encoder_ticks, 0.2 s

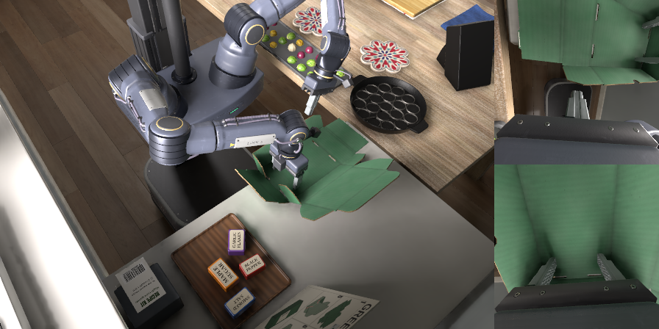R joints 5 73 56 84 -74 79 -22, 487 28 18, -1 0 -100, 100 3 -1, 80. L joints 83 54 83 125 -62 58 34, 352 240 44, 10 -42 -90, 0 -91 42, 0. Torso joints 431. Base. Camera 957 -467 1034, -46 34 -82, 61 79 -1
2101,2879,2680,3000,1211,2941,1802,80,2993,2665,2994,3473,1348,2709,2433,0,431,0,0,2048

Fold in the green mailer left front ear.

2104,2893,2666,2998,1200,2925,1803,80,2991,2666,2992,3471,1348,2709,2432,0,431,0,0,2048
